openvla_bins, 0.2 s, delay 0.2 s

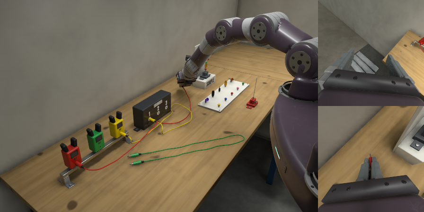R 125 -119 1383, -15 29 94, 98 -12 19, 10. L 36 260 331, -83 48 28, 1 -49 87, 94. Base. Camera 622, -2 -87 -49

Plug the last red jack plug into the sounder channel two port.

130 141 91 112 112 124 1 128 128 128 128 128 128 255 128 128 128
